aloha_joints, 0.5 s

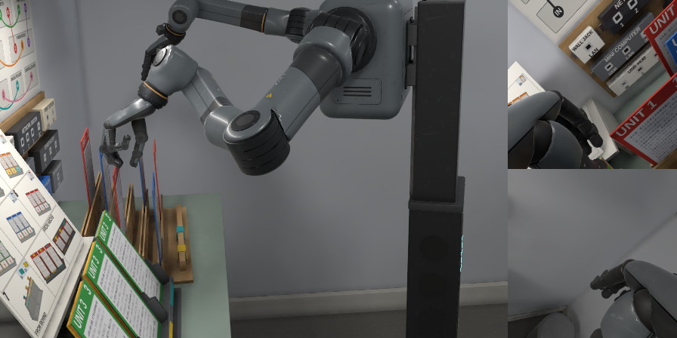R joints 58 61 -34 61 -128 71 -149, 723 -394 357, 0 0 -100, 91 -42 0, 96, tips 17 -13 122, 29 106 123, 6 107 125, -18 107 121. L joints 16 62 -28 134 24 -94 70, 509 270 295, 0 10 -100, -94 -35 -3, 14, tips 17 -32 124, 25 -62 124, 6 -62 124, -13 -40 67. Torso joints 768. Base. Camera -176 1572 689, 29 -92 -28, -96 -29 -4
[0.287, 1.079, -0.497, 2.335, 0.424, -1.648, 1.226, 0.14, 0.017, -0.032, 0.124, 0.025, -0.062, 0.124, 0.006, -0.062, 0.124, -0.013, -0.040, 0.067, 1.006, 1.064, -0.598, 1.072, -2.226, 1.240, -2.593, 1.00, 0.017, -0.013, 0.122, 0.029, 0.106, 0.123, 0.006, 0.107, 0.125, -0.018, 0.107, 0.121, 0.768, 0.000, 0.000, 0.000]

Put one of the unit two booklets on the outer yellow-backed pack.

[0.571, 0.832, -1.004, 2.320, 0.033, -1.969, 1.424, 0.15, 0.017, -0.032, 0.124, 0.025, -0.062, 0.124, 0.006, -0.062, 0.124, -0.013, -0.040, 0.066, 1.007, 1.065, -0.598, 1.074, -2.226, 1.242, -2.592, 1.00, 0.017, -0.013, 0.122, 0.029, 0.106, 0.124, 0.006, 0.107, 0.125, -0.018, 0.107, 0.121, 0.767, 0.000, 0.000, 0.000]
